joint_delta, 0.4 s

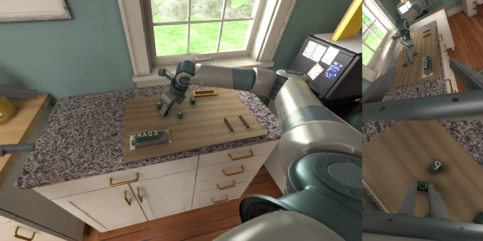R joints 70 58 -73 111 -113 71 31, 659 -299 39, 41 17 -90, 38 -93 0, 25. L joints 55 35 -19 114 -71 87 -46, 528 101 299, -3 -89 -46, -92 21 -34, 128. Torso joints 731. Base. Camera 124 -45 550, 60 -39 -70, -54 -84 0

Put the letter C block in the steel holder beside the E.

R523502512506525525497475 B500500500
